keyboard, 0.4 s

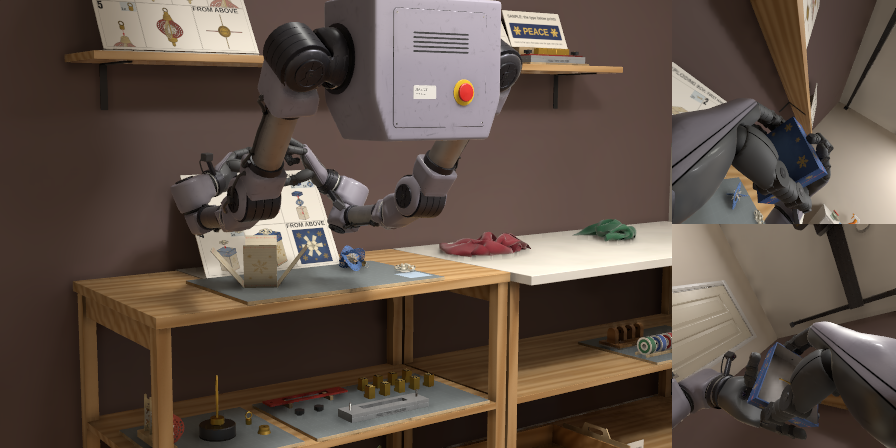R -153 134 2331, -98 7 -18, -2 -96 -27, 85, tips 15 -1 125, 25 101 126, 5 97 126, -12 43 55, -28 40 51. L -168 122 2339, 97 -11 20, 23 33 -92, 96, tips 15 12 123, 26 -104 125, 5 -106 126, -16 -106 122, -40 -102 103. Base. Camera 443, 0 12 99, 100 0 0

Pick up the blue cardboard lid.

R> x15 L> d1 thumb 0 -8 0 index 0 2 0 middle 0 2 -1 ring 0 3 0 little 0 2 1
